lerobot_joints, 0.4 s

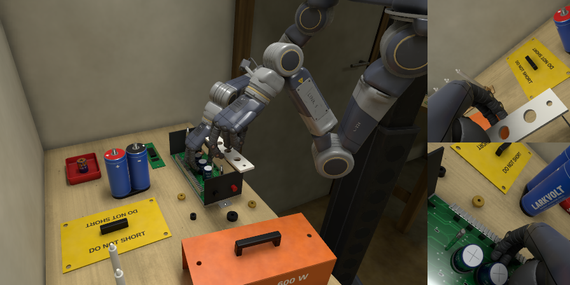R joints 40 34 -85 91 21 -69 30, 460 -64 50, -15 -5 -99, 93 33 -16, 36, tips 15 22 124, 24 73 126, 7 72 125, -10 41 58, -22 40 53. L joints -33 20 19 124 -26 -107 15, 430 161 242, 0 0 -100, -95 -31 0, 30, tips 16 -23 124, 24 -68 126, 7 -68 125, -10 -43 56, -22 -42 51. Torso joints 687. Base. Camera 566 731 611, -15 -84 -51, -99 16 3
{"right_j1.pos": 40.0, "right_j2.pos": 33.8, "right_j3.pos": -85.5, "right_j4.pos": 91.4, "right_j5.pos": 20.8, "right_j6.pos": -68.9, "right_j7.pos": 29.5, "right_grip.pos": 37, "right_thumb_x.pos": 14.6, "right_thumb_y.pos": 21.6, "right_thumb_z.pos": 124.2, "right_index_x.pos": 24.0, "right_index_y.pos": 72.8, "right_index_z.pos": 125.8, "right_middle_x.pos": 6.7, "right_middle_y.pos": 72.3, "right_middle_z.pos": 125.1, "right_ring_x.pos": -10.0, "right_ring_y.pos": 40.9, "right_ring_z.pos": 58.3, "right_little_x.pos": -21.7, "right_little_y.pos": 40.0, "right_little_z.pos": 52.8, "left_j1.pos": -33.4, "left_j2.pos": 20.3, "left_j3.pos": 19.2, "left_j4.pos": 123.7, "left_j5.pos": -25.9, "left_j6.pos": -107.3, "left_j7.pos": 15.5, "left_grip.pos": 32, "left_thumb_x.pos": 16.0, "left_thumb_y.pos": -23.0, "left_thumb_z.pos": 124.2, "left_index_x.pos": 23.7, "left_index_y.pos": -68.2, "left_index_z.pos": 126.0, "left_middle_x.pos": 6.7, "left_middle_y.pos": -68.2, "left_middle_z.pos": 125.0, "left_ring_x.pos": -9.9, "left_ring_y.pos": -42.7, "left_ring_z.pos": 56.2, "left_little_x.pos": -21.9, "left_little_y.pos": -42.0, "left_little_z.pos": 51.0, "t1.pos": 687.4, "forward.pos": 0.0, "left.pos": 0.0, "turn_left.pos": 0.0}

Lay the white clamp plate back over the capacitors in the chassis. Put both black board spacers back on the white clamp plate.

{"right_j1.pos": 40.7, "right_j2.pos": 37.8, "right_j3.pos": -83.6, "right_j4.pos": 97.2, "right_j5.pos": 25.5, "right_j6.pos": -73.9, "right_j7.pos": 28.0, "right_grip.pos": 38, "right_thumb_x.pos": 14.7, "right_thumb_y.pos": 21.1, "right_thumb_z.pos": 124.3, "right_index_x.pos": 23.9, "right_index_y.pos": 73.4, "right_index_z.pos": 125.7, "right_middle_x.pos": 6.7, "right_middle_y.pos": 72.4, "right_middle_z.pos": 125.1, "right_ring_x.pos": -10.0, "right_ring_y.pos": 40.6, "right_ring_z.pos": 63.5, "right_little_x.pos": -20.9, "right_little_y.pos": 39.1, "right_little_z.pos": 56.7, "left_j1.pos": -33.4, "left_j2.pos": 20.4, "left_j3.pos": 19.1, "left_j4.pos": 123.7, "left_j5.pos": -26.0, "left_j6.pos": -107.4, "left_j7.pos": 15.4, "left_grip.pos": 16, "left_thumb_x.pos": 18.7, "left_thumb_y.pos": -49.1, "left_thumb_z.pos": 116.1, "left_index_x.pos": 22.3, "left_index_y.pos": -54.8, "left_index_z.pos": 122.9, "left_middle_x.pos": 6.0, "left_middle_y.pos": -56.2, "left_middle_z.pos": 121.0, "left_ring_x.pos": -10.1, "left_ring_y.pos": -42.5, "left_ring_z.pos": 56.1, "left_little_x.pos": -21.4, "left_little_y.pos": -41.6, "left_little_z.pos": 51.3, "t1.pos": 686.8, "forward.pos": 0.1, "left.pos": 0.0, "turn_left.pos": 0.0}
